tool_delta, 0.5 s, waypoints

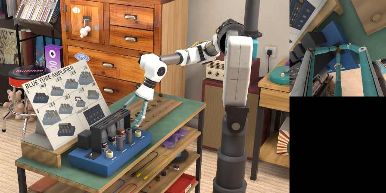R -59 916 1957, -40 91 -15, 92 39 -8, 16, tips 0 -11 197, 14 4 197, -13 10 199. Base. Camera 992, 0 37 93, 100 -1 0

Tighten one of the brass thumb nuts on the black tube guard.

R499498501505507567485t500509497i480497494m515484493 B500500500
